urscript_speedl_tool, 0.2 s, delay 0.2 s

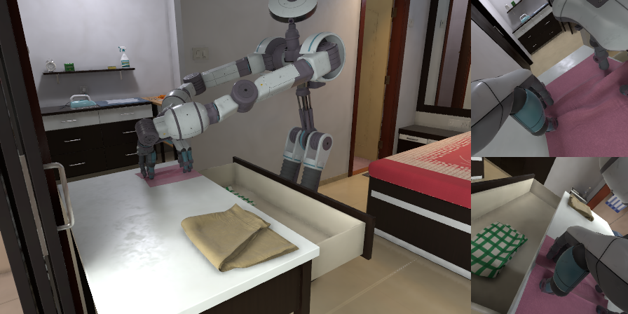R -263 514 1495, 0 100 0, 52 0 -86, 51, tips 21 22 153, 30 93 154, 6 94 154. L -412 513 1408, 0 100 0, 52 0 -85, 32, tips 21 -31 153, 30 -83 155, 6 -83 154. Base. Camera 1394, -1 30 95, 100 3 0

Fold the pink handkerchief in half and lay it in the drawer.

speedl(in_tool([0.000, 0.000, 0.000, 0.00, 0.00, 0.00]), a=5) # right
rq_move(182) # right
set_thumb([0.005, 0.070, -0.013]) # right
set_index([0.000, -0.056, -0.009]) # right
set_middle([0.000, -0.015, -0.005]) # right
speedl(in_tool([0.000, 0.000, 0.000, 0.00, 0.00, 0.00]), a=5) # left
rq_move(186) # left
set_thumb([0.000, -0.008, 0.002]) # left
set_index([0.000, 0.000, 0.000]) # left
set_middle([0.000, 0.000, 0.000]) # left
set_base([0.000, 0.000, 0.00])
